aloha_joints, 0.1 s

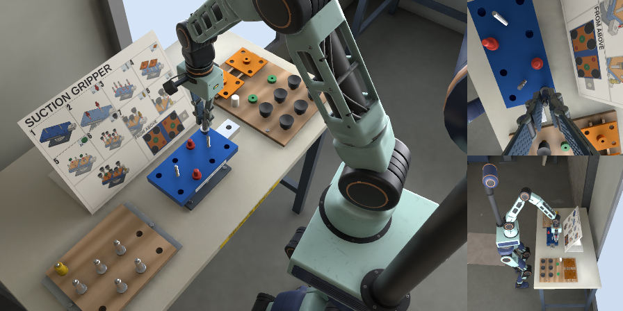R joints -5 28 -20 112 14 42 -106, 469 -93 942, 0 0 -100, 99 -14 0, 12. Torso joints 383. Base. Camera 43 483 1794, 29 -50 -82, -86 -51 0
[-0.081, 0.494, -0.355, 1.954, 0.253, 0.738, -1.851, 0.09, 0.383, 0.000, 0.000, 0.000]

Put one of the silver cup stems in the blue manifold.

[-0.076, 0.503, -0.350, 1.959, 0.258, 0.724, -1.856, 0.00, 0.383, 0.000, 0.000, 0.000]
